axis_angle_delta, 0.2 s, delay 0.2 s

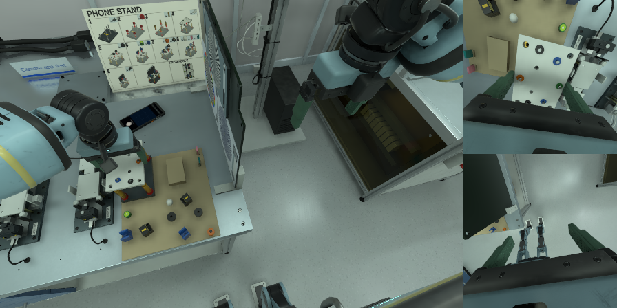R 393 -179 348, 0 0 -100, 0 -100 0, 110. L 534 260 121, 0 0 -100, 5 100 0, 95. Base. Camera 195 80 655, 46 -18 -87, -30 -95 4

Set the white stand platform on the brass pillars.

right position: 0.0 0.0 0.0
left position: 0.2 -0.2 -0.6; rotation: 0.59 0.80 0.06 0.5; gripper: 8.7
base: 0.0 0.0 0.0
